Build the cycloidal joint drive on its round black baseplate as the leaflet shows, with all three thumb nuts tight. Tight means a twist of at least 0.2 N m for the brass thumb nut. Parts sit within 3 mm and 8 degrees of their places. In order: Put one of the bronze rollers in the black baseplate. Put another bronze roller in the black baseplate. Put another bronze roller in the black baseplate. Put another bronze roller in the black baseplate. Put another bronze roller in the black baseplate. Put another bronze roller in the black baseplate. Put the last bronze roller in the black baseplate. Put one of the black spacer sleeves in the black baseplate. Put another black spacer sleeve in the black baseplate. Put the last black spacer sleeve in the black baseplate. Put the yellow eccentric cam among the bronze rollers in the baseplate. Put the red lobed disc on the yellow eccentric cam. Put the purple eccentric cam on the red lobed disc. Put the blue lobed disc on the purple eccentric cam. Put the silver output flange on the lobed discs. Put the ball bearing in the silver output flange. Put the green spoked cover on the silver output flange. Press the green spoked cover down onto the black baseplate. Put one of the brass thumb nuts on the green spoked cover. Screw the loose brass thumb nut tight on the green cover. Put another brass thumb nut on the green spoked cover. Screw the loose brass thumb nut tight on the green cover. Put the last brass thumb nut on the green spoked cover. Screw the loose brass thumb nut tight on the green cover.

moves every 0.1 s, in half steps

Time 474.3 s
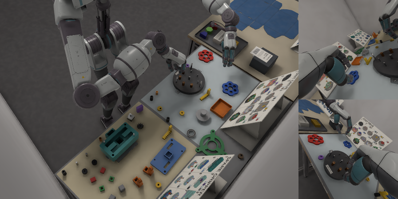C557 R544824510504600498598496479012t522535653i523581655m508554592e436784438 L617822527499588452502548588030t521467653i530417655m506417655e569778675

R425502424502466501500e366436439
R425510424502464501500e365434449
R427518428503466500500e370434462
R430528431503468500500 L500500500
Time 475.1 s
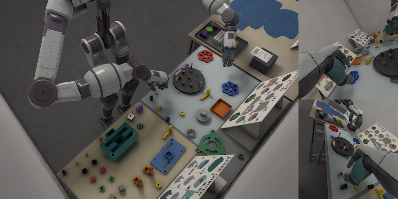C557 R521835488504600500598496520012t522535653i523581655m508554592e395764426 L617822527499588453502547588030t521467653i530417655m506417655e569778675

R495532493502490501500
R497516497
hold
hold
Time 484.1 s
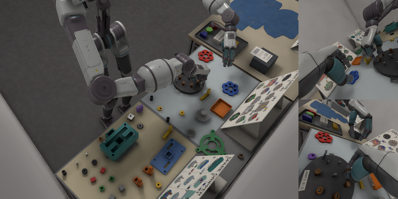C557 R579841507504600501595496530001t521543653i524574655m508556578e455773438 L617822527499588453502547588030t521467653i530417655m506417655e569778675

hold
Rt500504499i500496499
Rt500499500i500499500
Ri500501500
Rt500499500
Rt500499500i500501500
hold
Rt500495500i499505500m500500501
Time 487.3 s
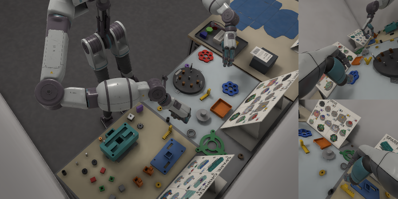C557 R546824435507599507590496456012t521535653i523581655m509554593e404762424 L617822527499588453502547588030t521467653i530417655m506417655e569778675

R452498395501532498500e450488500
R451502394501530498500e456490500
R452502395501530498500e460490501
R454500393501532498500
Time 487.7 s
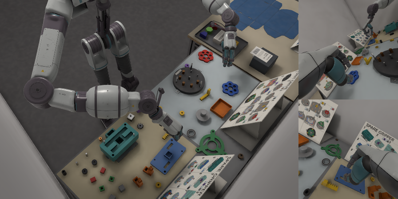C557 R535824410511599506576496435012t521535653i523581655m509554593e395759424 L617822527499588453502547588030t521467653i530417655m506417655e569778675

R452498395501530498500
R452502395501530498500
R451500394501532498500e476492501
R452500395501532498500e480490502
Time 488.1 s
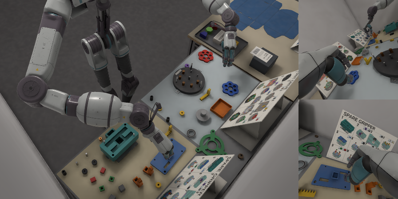C557 R525824388513599506559497420012t521535653i523581655m509554593e389758424 L617822527499588453502547588030t521467653i530417655m506417655e569778675

R452498395500530497500e483490501
R452500395500530497500e486494501
R450502395500530497500e493498499
R452500395500532497500e498498499
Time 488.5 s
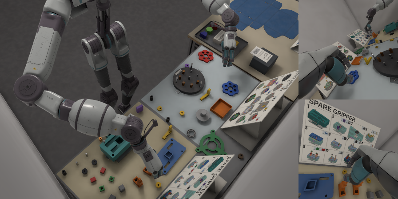C557 R515824365516599504541497409012t521535653i523581655m509554593e386756424 L617822527499588453502547588030t521467653i530417655m506417655e569778675

R454496393500532497500e503496500
R454500396500530497500e508498499
R453502398500530497500e513500497
R454502396500532497500e518502497
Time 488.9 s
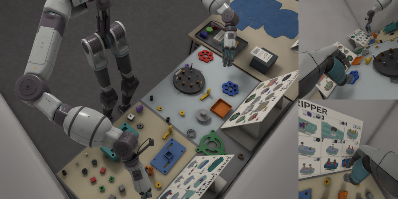C557 R506824346519598501522497402012t521535653i523581655m509554593e388756424 L617822527499588453502547588030t521467653i530417655m506417655e569778675

R452502395498532496500e525502495
R452502395497532497500e531502494
R454504396497530497500e538502495
R456516400498530499500e548506496
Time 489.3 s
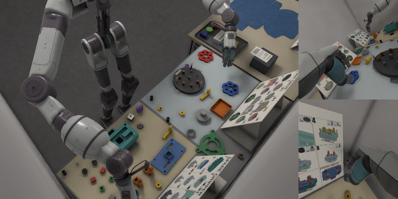C557 R495825321521598496497497400012t521535653i523581655m509554593e394756423 L617822527499588453502547588030t521467653i530417655m506417655e569778675

R458526404497530497500e558510496
R464542418497528497500e562516500
R475554440497524497500e560520503
R486556464497520500500
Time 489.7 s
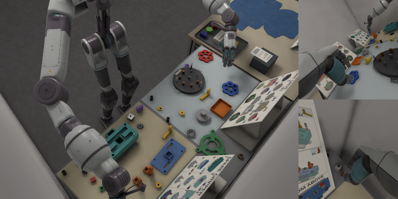C557 R488834306522597493478498402012t521535653i523581655m509554593e406758423 L617822527499588453502547588030t521467653i530417655m506417655e569778675

R493550484497516500500
R500532494497510500500
R501518498
hold
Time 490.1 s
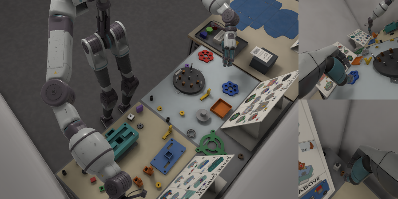C557 R487839304522597490473497404012t521535653i523581655m509554593e412762424 L617822527499588453502547588030t521467653i530417655m506417655e569778675

hold
hold
R510506501
R520510501
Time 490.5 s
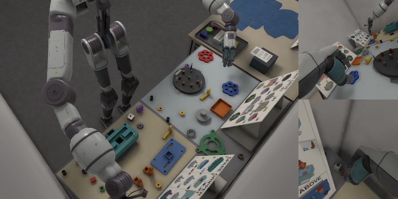C557 R489840304522597490473496404012t521535653i523581655m509554593e413762424 L617822527499588453502547588030t521467653i530417655m506417655e569778675

R521514500
R513514497
R506516500
R500518500
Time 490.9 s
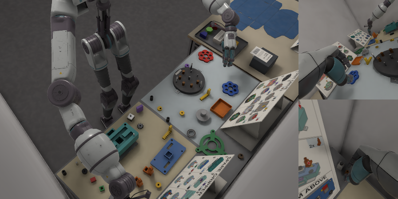C557 R491843304522597490473496404012t521535653i523581655m509554593e418763424 L617822527499588453502547588030t521467653i530417655m506417655e569778675

R499516502
R500512500
R501508498
R500506500
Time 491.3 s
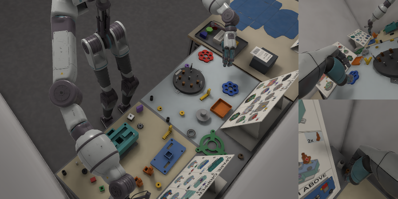C557 R491846304522597490473496404012t521535653i523581655m509554593e420764425 L617822527499588453502547588030t521467653i530417655m506417655e569778675

hold
hold
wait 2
Rt500501500i500498500
Rt500505500i500495500
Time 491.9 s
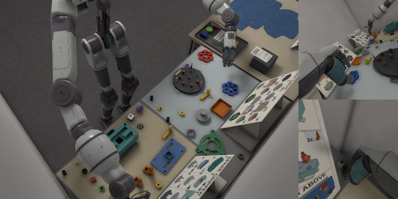C557 R491846304522597490473496404012t521535653i523581655m509554593e419764425 L617822527499588453502547588030t521467653i530417655m506417655e569778675

hold
Rt500504500i501494500
Rt500504500i501495500
Rt500504500
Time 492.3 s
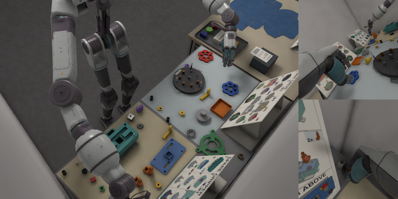C557 R491846304522597490473496404004t521540653i524575655m509554593e419764425 L617822527499588453502547588030t521467653i530417655m506417655e569778675

Rt500499500i500499500
Rt500503499i500496499m500500499
Rt501506498i501492498m500500496
Rt501509498i501491497
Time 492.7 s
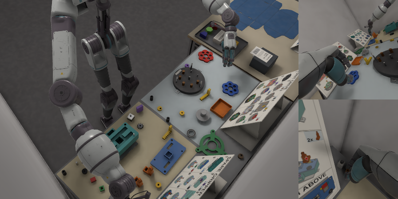C557 R491846304522597490473496404001t521541653i524573655m509554592e419764425 L617822527499588453502547588030t521467653i530417655m506417655e569778675

R500498500t501508498m500500496
R500490500t501509498i501492498m500500496
R500480500i501492498m500500496
R500468500m500500496
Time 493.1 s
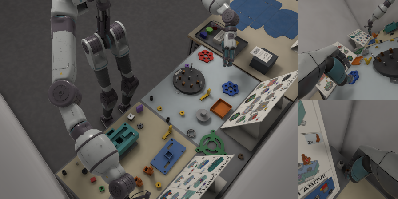C557 R491844304522597490473496404000t521543653i524572655m509554586e418764425 L617822527499588453502547588030t521467653i530417655m506417655e569778675

R502462501m500500496
R502456504
R504454511t501507498m500500496e469478490
R509454526500496500500i501493497
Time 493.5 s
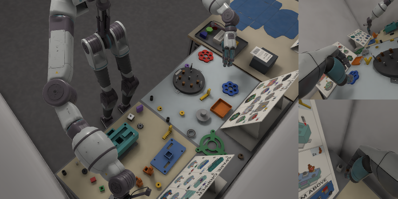C557 R491836304522597490472496404000t521543653i524572655m509554582e413760423 L617822527499588453502547588030t521467653i530417655m506417655e569778675

R514458543500492500500m500501497
R521466559500488500500i501493498
R525474570502486501500t501508498i501492498
R528480578503486500500
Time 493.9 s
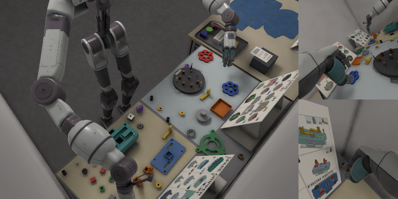C557 R495828316522597490479495402001t521543653i524572655m509555579e402759423 L617822527499588452502548588030t521467653i530417655m506417655e569778675

R532484587503484500500t502509497i502491497e452494504
R535486595503482500500e455492504
R536484601503482500500e459494505
R536488606503482500500e464498506
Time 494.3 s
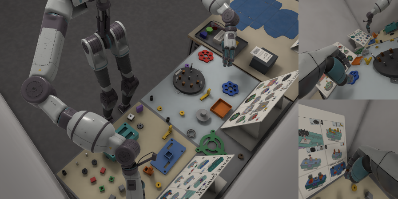C557 R502824335523597493491495401000t521543653i525571655m509555578e392758424 L617822527499588453502547588030t521467653i530417655m506417655e569778675

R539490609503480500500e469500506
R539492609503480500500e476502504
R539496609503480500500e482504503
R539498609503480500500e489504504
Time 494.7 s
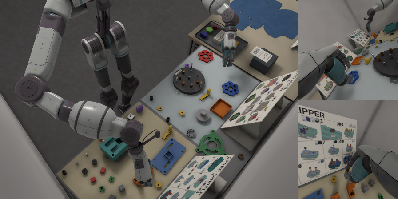C557 R510822358524597496504495400000t521543653i525571655m509555578e387758425 L617822527499588453502547588030t521467653i530417655m506417655e569778675

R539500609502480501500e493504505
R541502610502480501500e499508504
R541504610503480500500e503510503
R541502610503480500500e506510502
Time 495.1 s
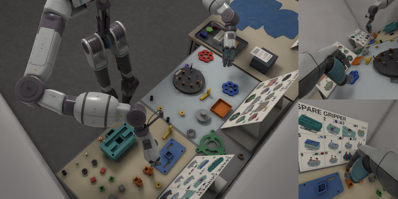C557 R518822381524597500518496402000t521543653i525571655m509555578e386760426 L617822527499588453502547588030t521467653i530417655m506417655e569778675

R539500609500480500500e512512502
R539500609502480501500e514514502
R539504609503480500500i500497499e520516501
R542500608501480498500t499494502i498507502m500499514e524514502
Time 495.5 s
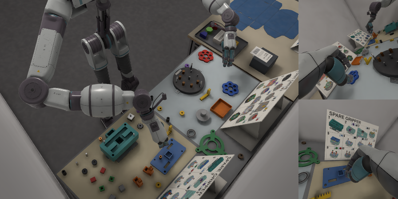C557 R526822401523597503530496405000t522548651i526565653m509555578e389763426 L617822527499588453502547588030t521467653i530417655m506417655e569778675

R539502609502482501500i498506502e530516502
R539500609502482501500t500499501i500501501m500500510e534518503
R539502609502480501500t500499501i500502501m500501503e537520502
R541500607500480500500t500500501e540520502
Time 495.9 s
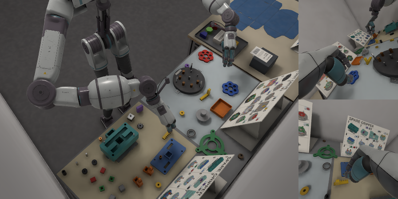C557 R535822427522597507544496410000t522545653i525570655m509554592e396766427 L617822527499588453502547588030t521467653i530417655m506417655e569778675

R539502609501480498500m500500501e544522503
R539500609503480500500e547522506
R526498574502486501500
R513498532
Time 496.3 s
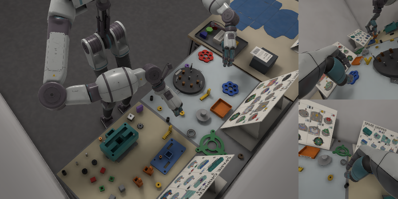C557 R542822447521597510555496417000t521544654i524572655m509554593e405771427 L617821527499588453502547588030t521467653i530417655m506417655e569778675

hold
hold
hold
R496500486499500502500t500498500i499503500
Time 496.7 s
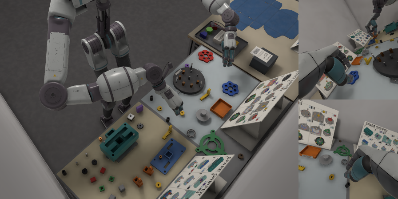C557 R543822448521597510556497417000t521544654i524572655m509554593e405771428 L617822527499588453502547588030t521467653i530417655m506417655e569778675

R490500471497500503500t500494500i499506500
R483498452497500503500t500491500i499509500
R476500438496500505500
R467500421496500507500e465468489
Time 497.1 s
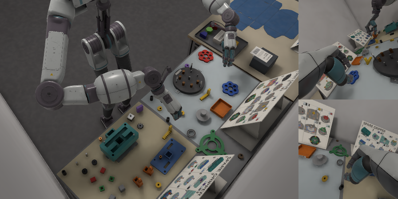C557 R540822441519598508556496417009t521537654i523579655m509555593e401768427 L617822527499588453502547588030t521467653i530417655m506417655e569778675

R465500408495498509500e462464489
R463498398494498508500e461464491
R463500398494500508500e464468493
R461502397494500508500e468472494
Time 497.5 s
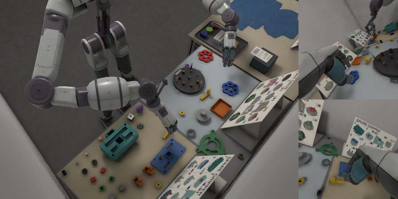C557 R531823418512599504557496418013t521535654i523581655m509555593e394761425 L617822527499588453502547588030t521467653i530417655m506417655e569778675

R462506395494500508500e473474495 L500500500
R463518398495498509500
R465530405495498509500
R472542427494500508500
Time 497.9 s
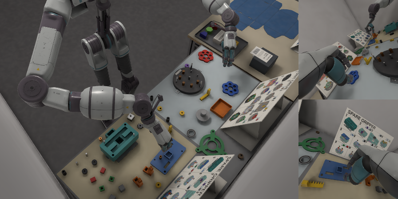C557 R523826397506600501558497419013t521535654i523581655m509555593e389757424 L617822527499588453502547588030t521467653i530417655m506417655e569778675

R481550448493500505500
R492550472495500503500
R496542489497500503500
R500524497
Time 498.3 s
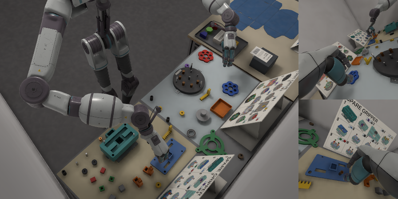C557 R521836390503600498558497419013t521535654i523581655m509555593e390760425 L617822527499588453502547588030t521467653i530417655m506417655e569778675

R498510499497500500500
hold
hold
hold
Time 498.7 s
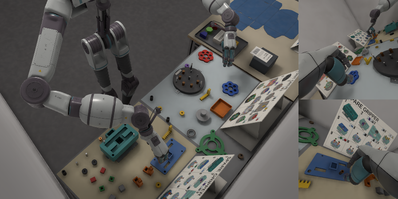C557 R520837390502600497558496419013t521535654i523581655m509555593e390761425 L617822527499588453502547588030t521467653i530417655m506417655e569778675

hold
R509504505e511498496
R515510510
R515514510
R510514506
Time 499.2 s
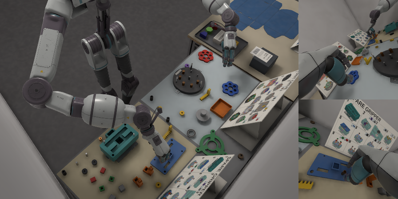C557 R522839391502600497558496419013t521535654i523581655m509555593e392761425 L617822527499588453502547588030t521467653i530417655m506417655e569778675

R505516504
R500520503
R500518500
R501514498
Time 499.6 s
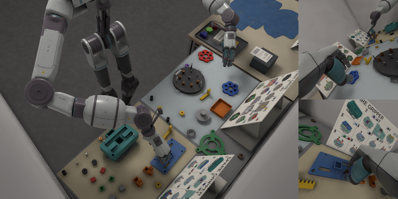C557 R523843392502600497558496419013t521535654i523581655m509555593e393763426 L617822527499588453502547588030t521467653i530417655m506417655e569778675

R501508498
R500504500
hold
hold
hold
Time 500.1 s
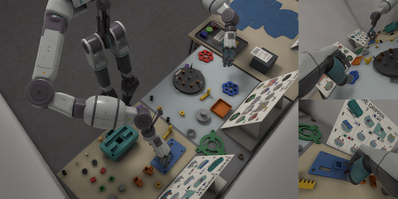C557 R523844392502600497558496419013t521535654i523581655m509555593e393764426 L617822527499588453502547588030t521467653i530417655m506417655e569778675

Rt500504500i500497500
Rt500507500i500493500
hold
Rt500506500i501493500
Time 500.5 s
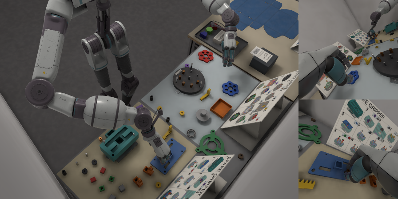C557 R523844392502600497558496419003t521541654i524575655m509555593e393764426 L617822527499588453502547588030t521467653i530417655m506417655e569778675

Rt500503499i501495499
Rt500507498i501492498m500500497
R500498500t501509497i502491497m500499496
R500486500i501492497m500499496
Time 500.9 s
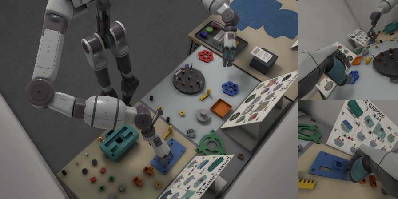C557 R523844392502600497558496419000t521543653i524572655m509554590e393764426 L617822527499588453502547588030t521467653i530417655m506417655e569778675

R500468500t501509497i501492497m500500496
R502448504m500500496
R504436514502496501500m500500496e495468491
R513432537502494501500e499468489
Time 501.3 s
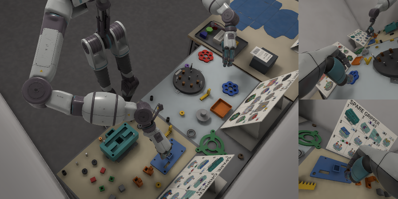C557 R524832393502600497560496420000t521544653i524573655m509554585e392760424 L617822527499588452502548588030t521467653i530417655m506417655e569778675

R522432561500492500500t501508498i501491497m500500496
R529452587502490501500
R536464598500490500500m500500496
R539480606500490500500e538508498
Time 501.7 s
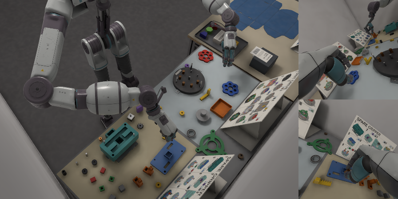C557 R530823411503600497565496424000t521543653i524572654m509554580e395758423 L617822527499588453502547588030t521467653i530417655m506417655e569778675

R539492609502490501500i501492498m500501498e545512499
R539496609500490503500e548516501
R540500612502490501500e553522505
R540502612500490500500e556524508
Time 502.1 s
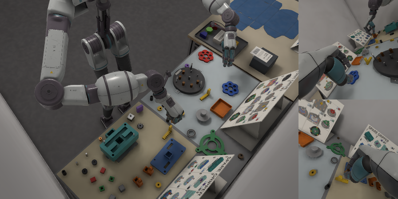C557 R538822434503600497570496428000t521543653i524572655m509555579e404761424 L617822527499588453502547588030t521467653i530417655m506417655e569778675

R539502609500490500500e559526508
R539500609500490500500e565526510
R538500607502490501500e568524513
R538500607502490501500e571524515
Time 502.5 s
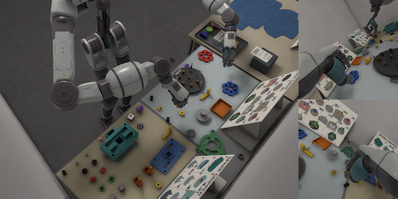C557 R546822457503600498575496434000t521543653i524572655m509555579e417767426 L617822527499588453502547588030t521467653i530417655m506417655e569778675

R539500609500490500500e574524520
R538502610500490500500e577526523
R539498609500490500500e579524527
R538502610502490501500e581526531
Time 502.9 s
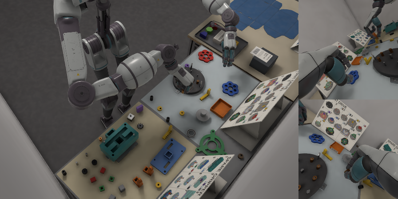C557 R554822477503600498579496439000t521543653i524572655m509555579e433772430 L617822527499588453502547588030t521467653i530417655m506417655e569778675

R539500609500490500500e583524535
R539500609500490500500e584522539
R538500610500490500500e585522542
R538500610500490500500e584520547
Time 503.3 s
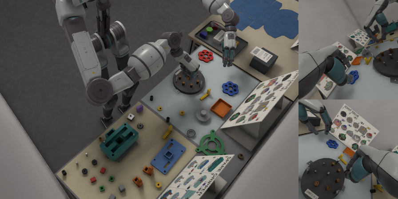C557 R563822503503600498583496445000t521543653i524572655m509555579e451777438 L617822527499588453502547588030t521467653i530417655m506417655e569778675

R538502607500490500500e580518551
R536508601501492498500e573518553
R531518591501492498500e561520551
R523534566500492500500e539522541
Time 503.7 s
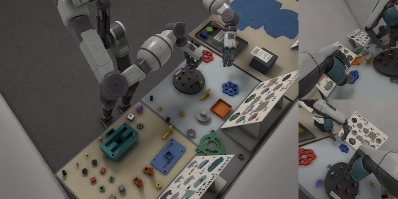C557 R570825523503600498587496450000t521543653i524572655m509555579e466781449 L617822527499588453502547588030t521467653i530417655m506417655e569778675

R513544540500494500500e517522527
R506542515e501518514
R500534506t502508498m500501499
R500516500
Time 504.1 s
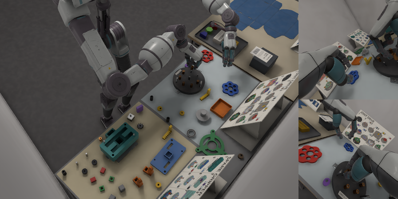C557 R571833527503600498588496452000t521543653i524572655m509556579e469785453 L617822527499588453502547588030t521467653i530417655m506417655e569778675

hold
hold
hold
R500504497
R500510497
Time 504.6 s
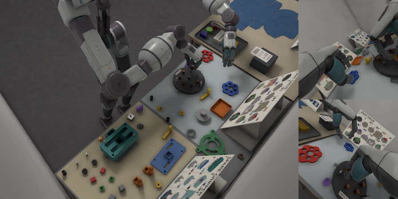C557 R571833526503600498588496452000t522543653i524572655m509556578e468785453 L617822527499588453502547588030t521467653i530417655m506417655e569778675

R500512497
R500512500
R500512500
R499512502
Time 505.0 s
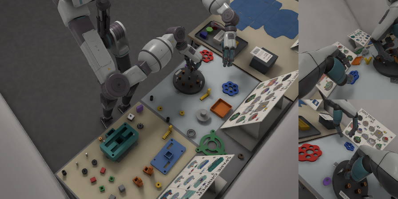C557 R571835526503600498588496452000t521543653i524572655m509556578e467786454 L617822527499588453502547588030t521467653i530417655m506417655e569778675

hold
hold
hold
R502504501
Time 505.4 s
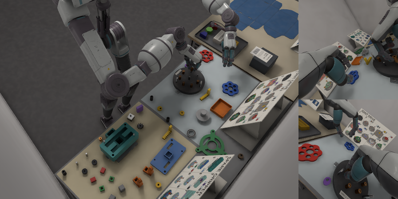C557 R571836526504600498587496452000t521544653i524573655m509556578e467786454 L617822527499588453502547588030t521467653i530417655m506417655e569778675

R502500501
R502500501
R501500498
R501502496
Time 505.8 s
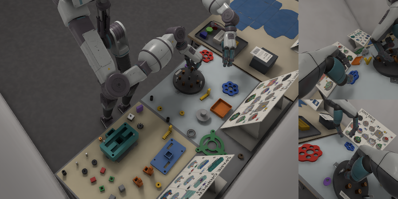C557 R571835526503600498588496452000t521544653i524572655m509556578e467786454 L617822527499588453502547588030t521467653i530417655m506417655e569778675

R500502494
R497502497
R496502499
R496502502
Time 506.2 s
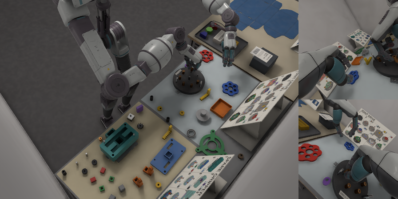C557 R571835526504600498588496452000t522544653i524573655m509556578e467786454 L617822527499588453502547588030t521467653i530417655m506417655e569778675

R497502503
R499502504
R502500504
R503500503
